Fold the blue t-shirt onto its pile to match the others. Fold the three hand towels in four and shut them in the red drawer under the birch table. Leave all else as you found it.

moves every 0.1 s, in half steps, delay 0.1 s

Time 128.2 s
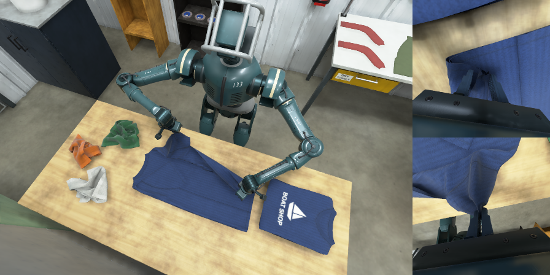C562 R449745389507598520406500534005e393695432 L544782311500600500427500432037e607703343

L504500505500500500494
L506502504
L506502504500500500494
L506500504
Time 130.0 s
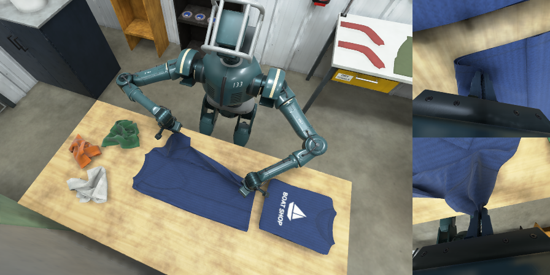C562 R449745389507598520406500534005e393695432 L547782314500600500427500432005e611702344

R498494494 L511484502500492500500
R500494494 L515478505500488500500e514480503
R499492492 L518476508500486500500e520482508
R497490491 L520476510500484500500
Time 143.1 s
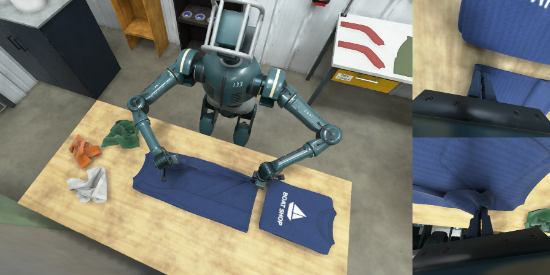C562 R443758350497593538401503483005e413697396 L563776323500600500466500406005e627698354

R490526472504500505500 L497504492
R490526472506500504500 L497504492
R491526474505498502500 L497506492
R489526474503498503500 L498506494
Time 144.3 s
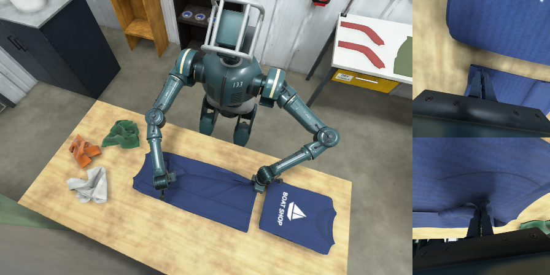C562 R438771336492588547401500483005e433704383 L561778320500600500466500406005e624699352

hold
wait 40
R496500495
R492500490 L499502498
R491502486 L499502496
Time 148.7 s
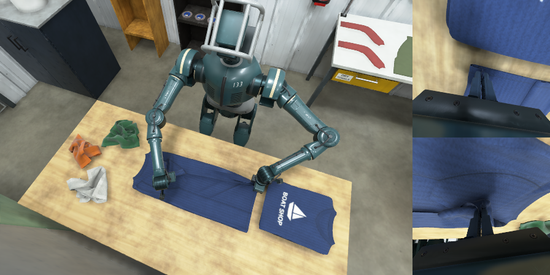C562 R437771336492588546401500483005e434704383 L561778320500600500466500406005e624699352

R491502486 L499502496
R493502488 L497502497
R491500488
hold
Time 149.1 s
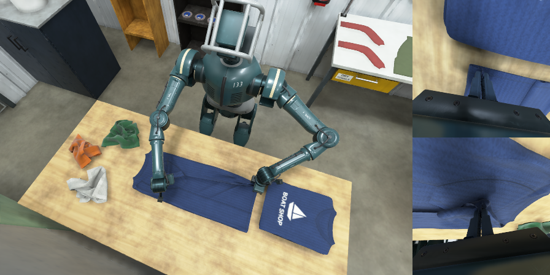C562 R436772333492588546401500483005e439705381 L561779319500600500466500406005e624699352

hold
hold
hold
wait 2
R499500498500500500508 L500500494500502500510
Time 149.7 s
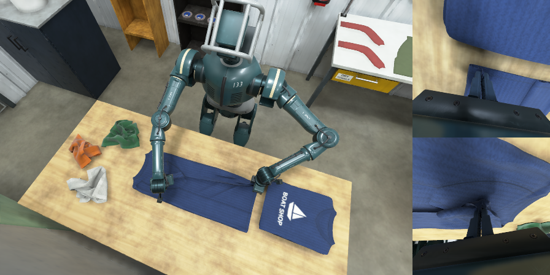C562 R435772332492588546401500483005e441705380 L561779319500600500466500406005e623699352

R499500496500500500521 L497498486500502500525
R501498496 L494498483
R501498496500500500533 L495498485500500500526
R499498496 L493498486
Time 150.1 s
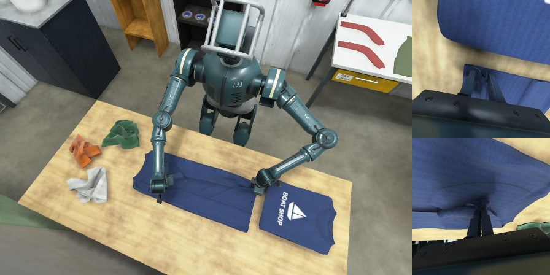C562 R435771332492588546401500483005e442705379 L560779316500600500465500406033e622700351

R499498496498500501540 L495496485500500500523
R499498496499500503534 L495498485e494494494
R501496496 L495498487e494494494
R501498497 L497498491e497496497
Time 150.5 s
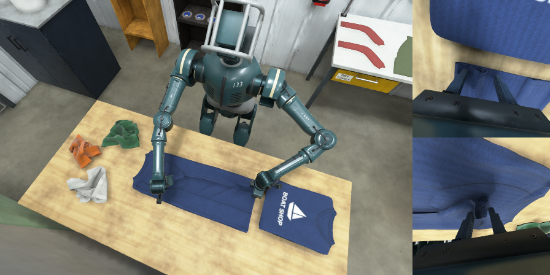C562 R435771331492588546401499483039e443705379 L559778313500600500465500406060e620699350

hold
hold
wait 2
R502496493497500499500 L499496496
R501490485493502498500 L497488491
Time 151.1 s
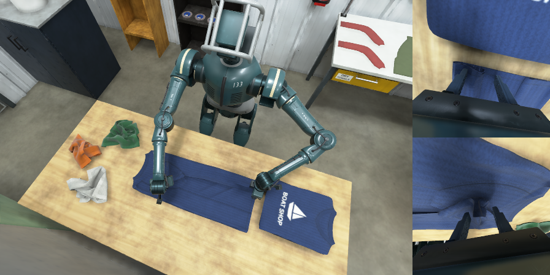C562 R435771331491588546401499483050e444704378 L559778313500600500465500406060e620699349

R502484476489502498500 L493480486
R502480471484504497500 L495474485500498500500
R506474475480506499500 L496466489500496500500
R508470482478510499500 L497460492501494502500
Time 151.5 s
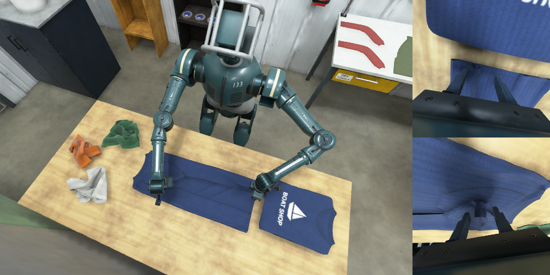C562 R436768326493592539401499485050e443702378 L558774310500600500465500406060e619698348

R513466489478514499500 L501458496500490500500
R514464493480516499500 L506456498500488500500
R513464495480516499500 L506456500500488500500
R512464498480516499500 L508456499500488500500
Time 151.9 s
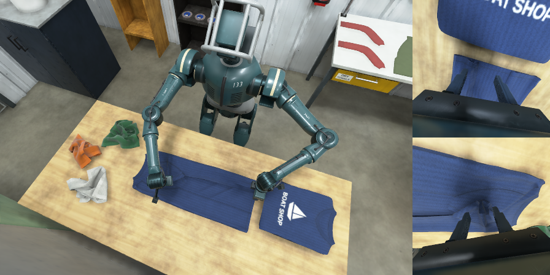C562 R438761323496597525400497494050e430697383 L558765309500600500472500404060e620695349

R511466502482516498500 L509460501500488500500
R510468505485514499500 L511464500500490500500
R508476505489510500500 L509470501500492500500
R506484504491506499500 L507480502500494500500
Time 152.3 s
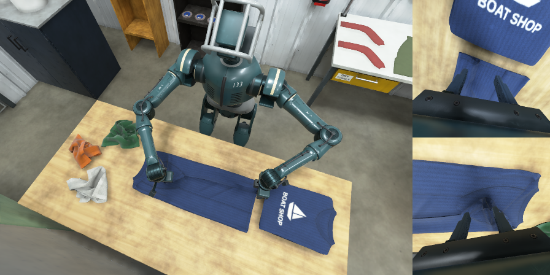C562 R440753324498599512400498506050e421694389 L560756309499600500480500402060e622692350

hold
R500498500
hold
L500500500
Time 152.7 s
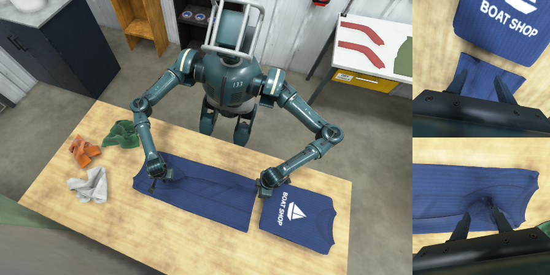C562 R441751324499600508400498509050e418693391 L561754309499600500482500402060e623692351

R501500502500500500497
R499500504500494500500
R497500510500488500496
R495502517498482501500
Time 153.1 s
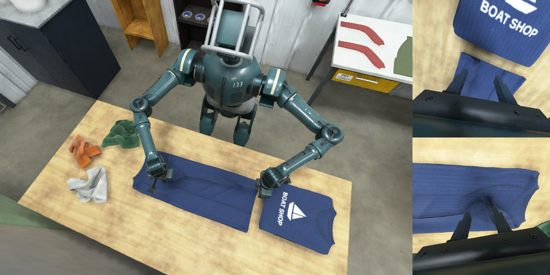C562 R441751325499600508400498507047e418693391 L561754309499600500482500402060e623692351

R495502523496476499495
R495502527496470499500
R493504528497464499494
R493506528497464499500
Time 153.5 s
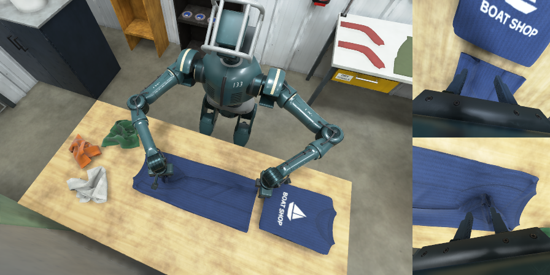C562 R440751329497600505401498490039e413693395 L561754309499600500482500402060e623692351

R493506528496464499495
R494506525496464499500
R494508525496462499494
R495510523496462499500
